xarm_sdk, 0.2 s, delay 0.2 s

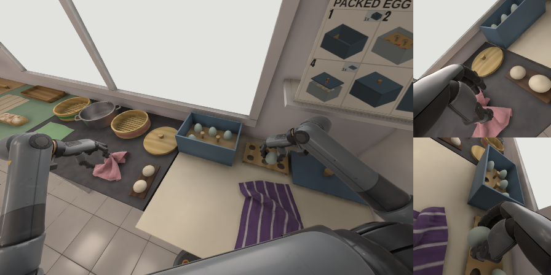R 416 -376 933, -15 -12 -98, 76 62 -19, 42, tips 17 15 123, 26 74 125, 6 73 124, -13 42 58. L 538 368 956, -1 0 -100, -76 64 0, 44, tips 16 -16 124, 26 -77 125, 6 -77 124, -13 -40 67. Base. Camera 127 -16 1455, 66 -14 -74, -20 -98 0
right.set_servo_cartesian([415.8, -376.3, 932.6, -169.1, 0.0, 129.4])
right.set_gripper_position(370)
right.move_thumb(16.7, 14.8, 123.5)
right.move_index(26.0, 73.6, 124.7)
right.move_middle(5.6, 72.7, 124.5)
right.move_ring(-13.4, 41.6, 57.7)
left.set_servo_cartesian([538.0, 368.0, 956.2, 179.9, -0.4, -130.1])
left.set_gripper_position(388)
left.move_thumb(16.5, -16.4, 123.5)
left.move_index(26.3, -76.7, 124.7)
left.move_middle(5.6, -76.8, 124.5)
left.move_ring(-13.1, -40.3, 66.5)
base.move(0.0, 0.0, 0.0)

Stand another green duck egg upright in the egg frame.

right.set_servo_cartesian([445.9, -289.8, 959.1, -168.5, -1.9, 131.8])
right.set_gripper_position(242)
right.move_thumb(17.8, 28.7, 121.6)
right.move_index(25.0, 66.1, 122.8)
right.move_middle(5.6, 66.0, 122.4)
right.move_ring(-13.3, 41.4, 57.8)
left.set_servo_cartesian([538.1, 368.2, 956.1, 179.9, -0.4, -130.1])
left.set_gripper_position(385)
left.move_thumb(16.3, -16.4, 123.7)
left.move_index(26.0, -76.7, 124.7)
left.move_middle(5.6, -77.2, 125.2)
left.move_ring(-13.3, -40.3, 66.7)
